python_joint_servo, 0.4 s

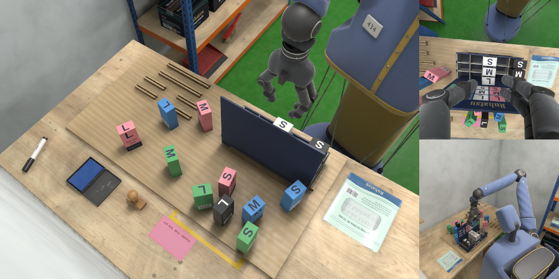R joints 137 24 -109 124 -66 36 83, 557 -12 1176, 0 1 -100, -30 95 1, 48, tips 0 -36 176, 15 35 178, -15 34 178. Torso joints 648. Base. Camera 1016 327 1916, -28 -43 -86, -80 60 -5
arm.servo_j([2.391, 0.414, -1.899, 2.156, -1.157, 0.629, 1.450])
arm.gripper.move(0.048)
arm.move_thumb(0.000, -0.036, 0.176)
arm.move_index(0.015, 0.035, 0.178)
arm.move_middle(-0.015, 0.034, 0.178)
torso.move(0.648)
base.move(0.000, 0.000, 0.000)

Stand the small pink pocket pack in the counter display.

arm.servo_j([2.396, 0.331, -1.992, 1.901, -1.198, 0.684, 1.151])
arm.gripper.move(0.046)
arm.move_thumb(0.000, -0.035, 0.176)
arm.move_index(0.015, 0.033, 0.178)
arm.move_middle(-0.015, 0.034, 0.179)
